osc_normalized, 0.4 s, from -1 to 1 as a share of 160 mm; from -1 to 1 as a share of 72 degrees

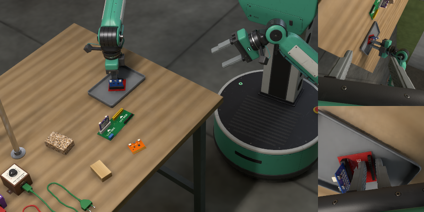R 638 -445 21, 1 -2 -100, -86 -50 0, 18. L 542 -44 210, 44 -75 -50, 26 -42 87, 68. Camera 1812 534 1427, -58 -39 -72, -50 86 -6

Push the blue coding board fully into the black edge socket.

[-0.001, 0.001, 0.133, 0.000, 0.000, 0.000, 0.67, 0.000, 0.000, 0.000, 0.000, 0.000, 0.000, -0.23]
